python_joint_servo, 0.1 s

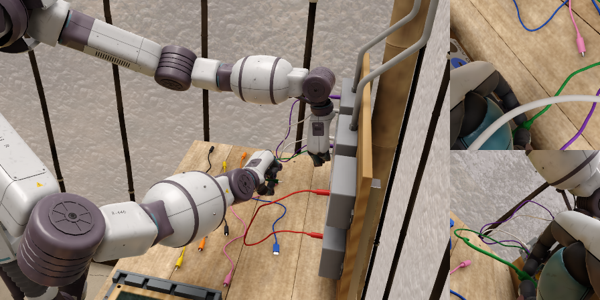R joints 66 42 -87 93 30 0 17, 730 6 124, 52 38 -76, 25 79 56, 0, tips 24 43 133, 27 70 135, 9 56 78. L joints 68 12 -44 47 43 -82 -90, 898 171 117, 40 50 -77, 17 79 59, 0, tips 24 -45 133, 27 -72 135, 9 -56 79. Torso joints 568. Base. Camera 602 -1046 872, -1 85 -52, 100 2 0
right.servo_j([1.155, 0.730, -1.516, 1.631, 0.522, -0.003, 0.294])
right.gripper.move(0.000)
right.move_thumb(0.024, 0.043, 0.133)
right.move_index(0.027, 0.070, 0.135)
right.move_middle(0.009, 0.056, 0.078)
left.servo_j([1.179, 0.204, -0.771, 0.825, 0.745, -1.426, -1.579])
left.gripper.move(0.000)
left.move_thumb(0.024, -0.045, 0.133)
left.move_index(0.027, -0.072, 0.135)
left.move_middle(0.009, -0.056, 0.079)
torso.move(0.568)
base.move(0.000, 0.000, 0.000)

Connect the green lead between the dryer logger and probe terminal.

right.move_thumb(0.025, 0.047, 0.132)
right.move_index(0.028, 0.065, 0.133)
left.servo_j([1.173, 0.210, -0.773, 0.841, 0.752, -1.421, -1.608])
left.move_thumb(0.025, -0.053, 0.130)
left.move_index(0.028, -0.064, 0.132)
left.move_middle(0.009, -0.056, 0.078)
